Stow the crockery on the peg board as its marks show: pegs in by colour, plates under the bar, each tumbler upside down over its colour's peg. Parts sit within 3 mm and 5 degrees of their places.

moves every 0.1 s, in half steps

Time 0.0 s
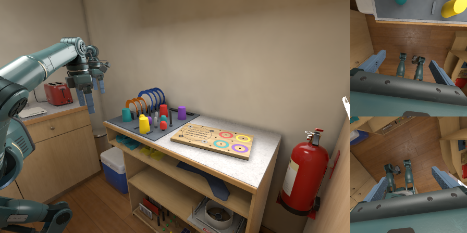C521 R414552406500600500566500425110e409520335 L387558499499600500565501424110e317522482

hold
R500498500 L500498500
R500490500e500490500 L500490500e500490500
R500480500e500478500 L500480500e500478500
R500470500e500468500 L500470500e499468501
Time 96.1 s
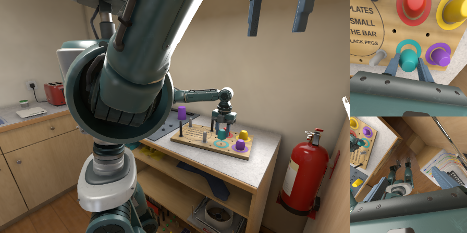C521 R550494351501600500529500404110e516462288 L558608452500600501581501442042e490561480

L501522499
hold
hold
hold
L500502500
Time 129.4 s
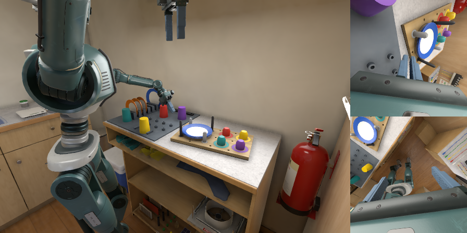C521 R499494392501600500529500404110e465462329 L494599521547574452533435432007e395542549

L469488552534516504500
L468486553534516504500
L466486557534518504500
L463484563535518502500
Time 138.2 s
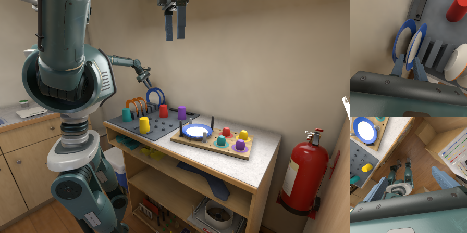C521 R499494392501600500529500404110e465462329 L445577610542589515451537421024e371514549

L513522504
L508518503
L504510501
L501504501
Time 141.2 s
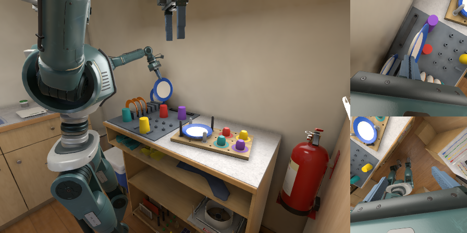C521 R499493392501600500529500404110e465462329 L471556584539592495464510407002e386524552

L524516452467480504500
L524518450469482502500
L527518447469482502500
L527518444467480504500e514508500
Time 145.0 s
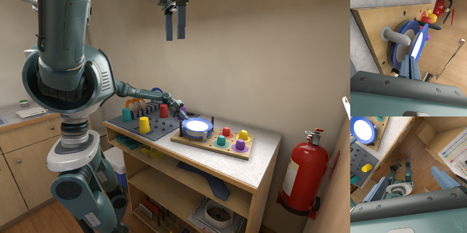C521 R499494392501600500529500404110e465462329 L516605497560547436532412466002e410564536

L499530499
L500522500
L501514501
L500508500
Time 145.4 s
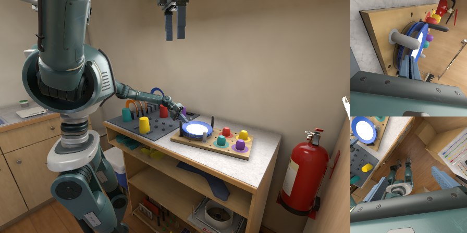C521 R499494392501600500529500404110e465462329 L516610497560547436532412465002e411566534

hold
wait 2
L500500500500500500510
L500500500500500500506
L497498503
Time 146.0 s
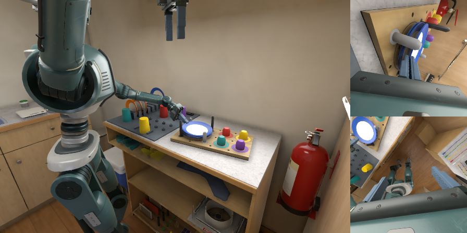C521 R499494392501600500529500404110e465462329 L516611497560548436533412465002e411566533

L493496507
L484492518
L473486529499500499500
L462476539
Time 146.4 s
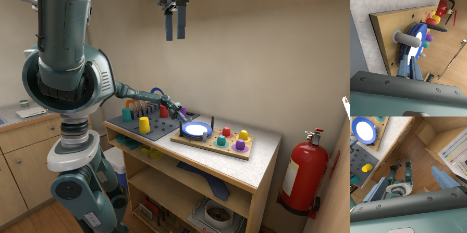C521 R499494392501600500529500404110e465462329 L513609501560547436532412466007e407565535

L457462544
L458456546504502501500
L464462543511506503500
L469474540520512506500e488452528
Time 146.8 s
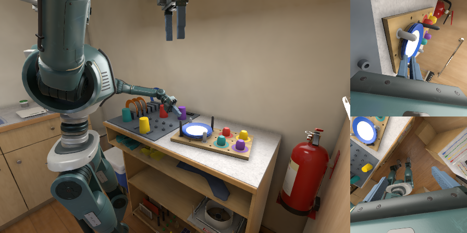C521 R499493392501600500529500404110e465462329 L504601510559550437532414462007e399558541

L474484539527516508500
L477492539531518509500
L477496539532516511500
L476494545534516509500
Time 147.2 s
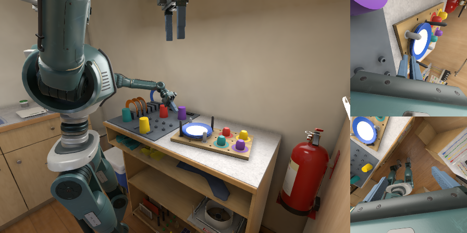C521 R499494392501600500529500404110e465462329 L500599517549564441532424443007e399550546

L475492546534516509500
L474490550532516508500
L473490553534516506500
L472488557534516504500
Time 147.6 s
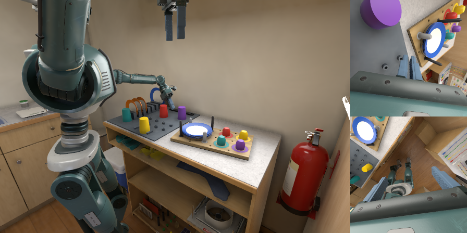C521 R499494392501600500529500404110e465462329 L494597529538581456527445421007e399544548

L469486560534518504500
L466484566535518502500
L466484569534518501500
L466482574533520499500
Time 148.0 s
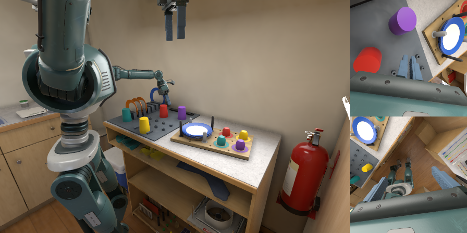C521 R499494392501600500529500404110e465462329 L487593543532591473516467407007e395538550

L464480579533522499500
L460478583533522499500
L460476585531522498500
L457474588530524496500
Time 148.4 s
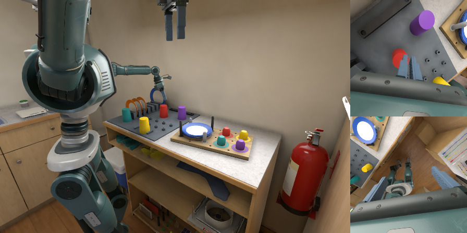C521 R499494392501600500529500404110e465462329 L480589558530595488502487401007e389532551

L457474591530526496500
L456474592528526498500
L454472594526526498500
L456470595526528498500
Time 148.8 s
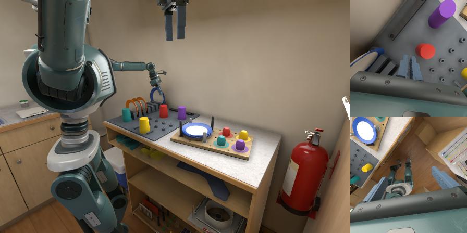C521 R499494392501600500529500404110e465462329 L469583580532595503481510402007e382526551

L454470597526528498500
L454472597524528499500
L451470599525528501500
L454472597525528501500
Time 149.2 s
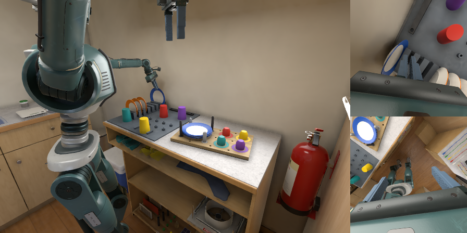C521 R499494392501600500529500404110e465462329 L460577601534593513462527412007e379523551

L460476591523526500500
L472488572517522500500
L485500545510514502500
L495504521507506502500
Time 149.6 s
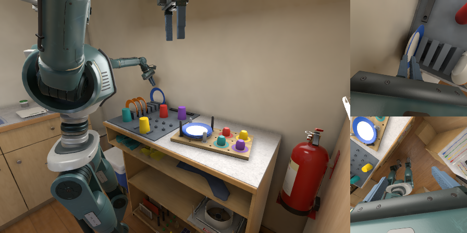C521 R499493392501600500529500404110e465462329 L453574616536591519448536422007e382524551

L498502507
hold
hold
hold
hold
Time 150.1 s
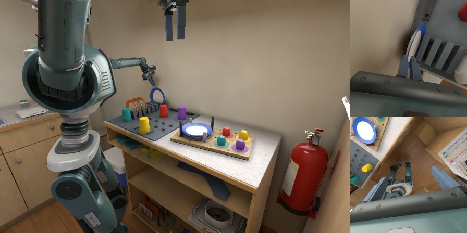C521 R499494392501600500529500404110e465462329 L453574617536591520448538423007e382525551

hold
L501500501
hold
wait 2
L501504501500500500517
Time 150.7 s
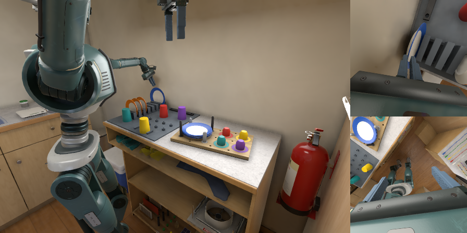C521 R499494392501600500529500404110e465462329 L453574617536591520448538423007e382525551

L504508501
L508514503
L511520503499502501500
L511524506
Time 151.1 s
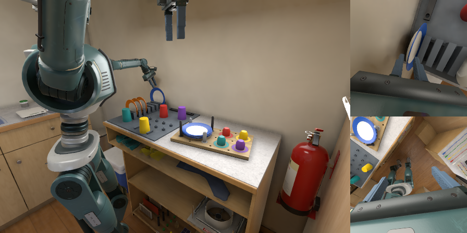C521 R499494392501600500529500404110e465462329 L455577618536591520447537424024e385527551

L510524504
L507516504
L504510501
L501504501e500492500
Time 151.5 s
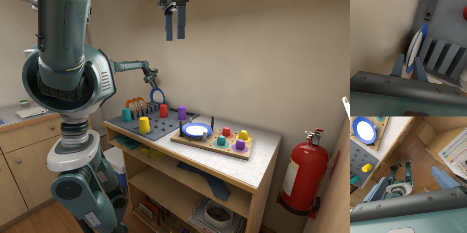C521 R499494392501600500529500404110e465462329 L456580619536591519447537424024e388529551

Le499490501
hold
hold
L500500500500500500476
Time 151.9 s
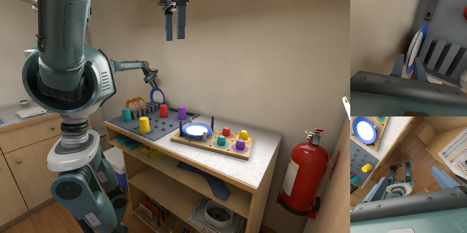C521 R499494392501600500529500404110e465462329 L456581619536591519447537424024e388528551

hold
hold
hold
hold
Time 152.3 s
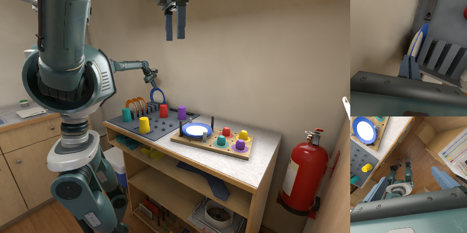C521 R499494392501600500529500404110e465462329 L456581619536591519447537424003e387528551

hold
hold
L500492500
L500482500
L500462500
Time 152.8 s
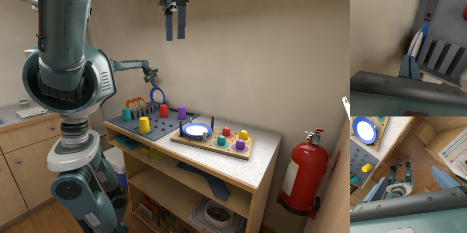C521 R499494392501600500529500404110e465462329 L456578619536591519447537424003e387528551

L501446499
L504432496
L512426489
L524424479
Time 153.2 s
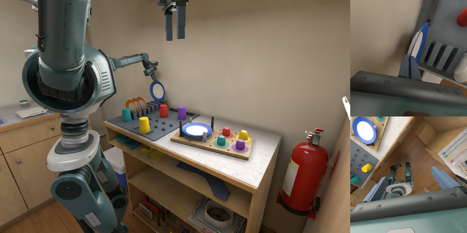C521 R499493392501600500529500404110e465462329 L458564617536591520447537424003e388525552

L539424468
L552426459
L559428452499500499500
L560436447496500499500
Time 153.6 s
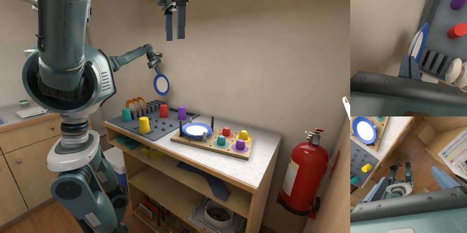C521 R499494392501600500529500404110e465462329 L469549608536591519447537423003e394524552

L556450443492498500500
L548474437484496501500
L540496431477492502500
L533516427472490502500
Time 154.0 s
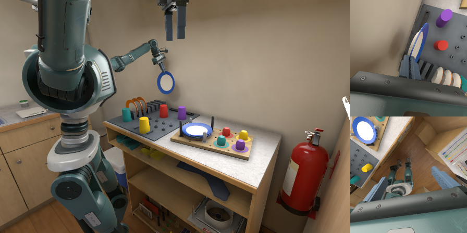C521 R499494392501600500529500404110e465462329 L478545595534594509451526417003e403524551

L528528423467488504500
L526534423465486504500
L527532424463486502500
L527532424463486502500
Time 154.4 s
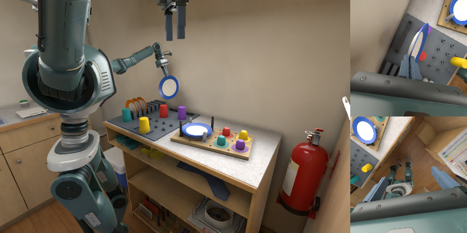C521 R499494392501600500529500404110e465462329 L484552578532594488459502409003e406528551

L527532424466486502500
L528530423466486502500
L528530423465484501500e500518497
L527530424466482499500
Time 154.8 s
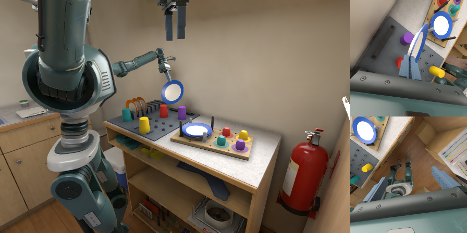C521 R499493392501600500529500404110e465462329 L490559562534589469470478407003e407532550

L527530427467482501500
L527528427467482501500
L530528427469482502500
L528530426469480502500
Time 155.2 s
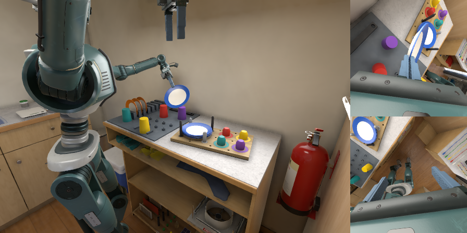C521 R499494392501600500529500404110e465462329 L496565546538580454483457411003e406538549

L528530426469480502500
L528528428469480502500
L530528427469480505500
L530528427469478505500
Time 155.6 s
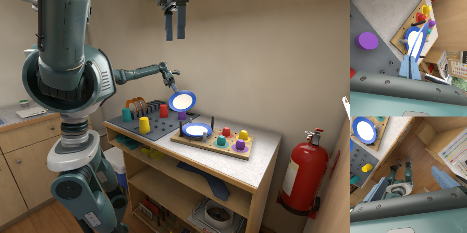C521 R499494392501600500529500404110e465462329 L502572531544570444498438422003e406545547

L530528430470478506500
L530528430470478506500e500526489
L530530430470478506500
L528530428470478506500
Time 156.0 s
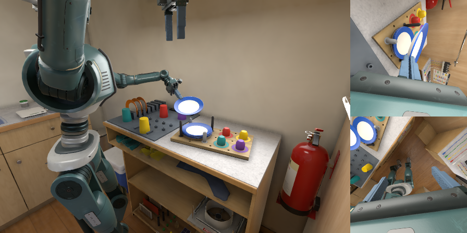C521 R499494392501600500529500404110e465462329 L509578515551559438514423438003e406551544

L528530428472478508500
L528530431472478508500
L527530435472480508500
L522532448477484508500
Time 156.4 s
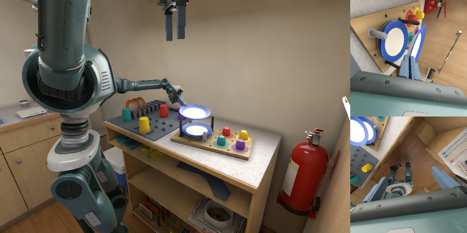C521 R499494392501600500529500404110e465462329 L514585501558550435527414458003e408558540

L516530462483488505500
L509524478489494503500
L503516489
L501508496
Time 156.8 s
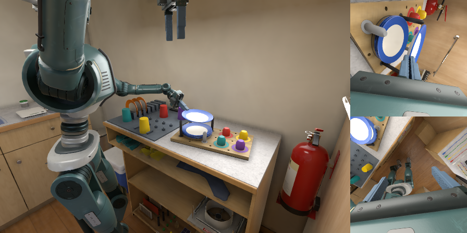C521 R499494392501600500529500404110e465462329 L516590497559547435531412464003e409562537

hold
hold
hold
L500502503497496497500
L500510503497494494500
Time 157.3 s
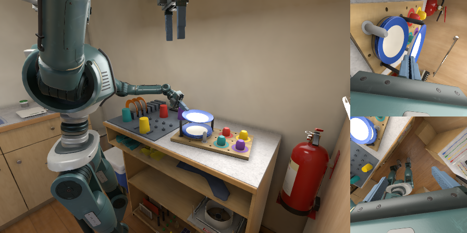C521 R499494392501600500529500404110e465462329 L516590497561546435531411465003e409563536

L500522503499494493500
L500532503500494494500
L501542501
L500548500
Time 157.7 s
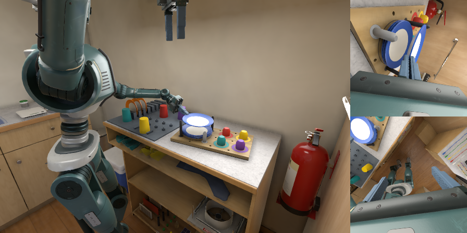C521 R499494392501600500529500404110e465462329 L517598497564545437529411466003e407566534

L500546500499500499500
L499544499e502514487
L500536500
L500528500
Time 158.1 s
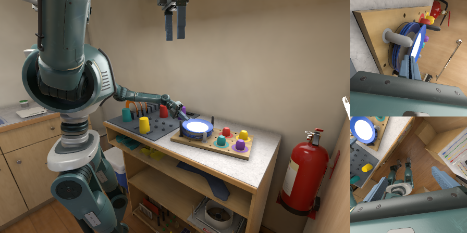C521 R499494392501600500529500404110e465462329 L516607498564544437529410466003e407570531

L499518499
L500510500
L500504500
hold
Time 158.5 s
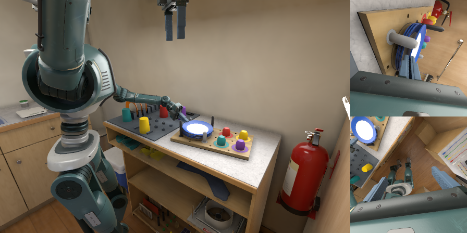C521 R499494392501600500529500404110e465462329 L516609498564544437529410466003e408571530

hold
L500498500500500500510
L500498500500500500505
L497500503
L493500507
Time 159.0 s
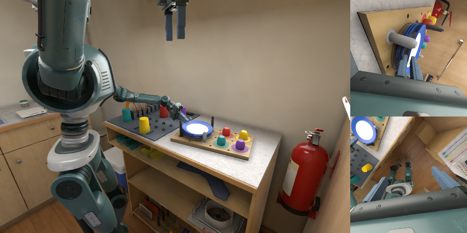C521 R499494392501600500529500404110e465462329 L516609498564545437529411466006e408571530

L483494517
L471486528
L461474537
L454462544
